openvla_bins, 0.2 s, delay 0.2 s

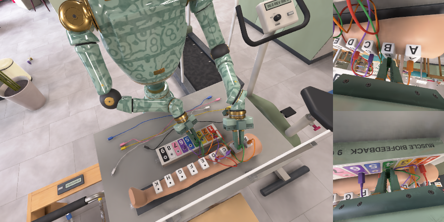R 146 145 794, 53 82 18, 77 -57 28, 11. L 315 147 680, 10 99 11, 99 -10 -3, 11. Base. Camera 825, -9 -54 -84

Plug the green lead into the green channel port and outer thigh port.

128 128 128 128 128 128 54 128 128 128 128 128 128 54 128 128 128
